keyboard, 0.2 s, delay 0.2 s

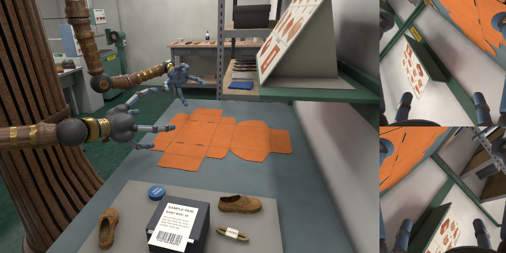R -153 351 792, 69 19 70, 13 -98 13, 190, tips 0 -105 179, 104 0 179, 0 104 179, -104 0 179. L -30 350 1197, 39 19 -90, -8 98 17, 189, tips 0 104 179, 104 0 179, 0 -104 179, -105 0 179. Base. Camera 500, -2 44 90, 100 4 0

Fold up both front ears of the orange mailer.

R> d2 f22 w7 x1 L> a2 f22 s8 x1
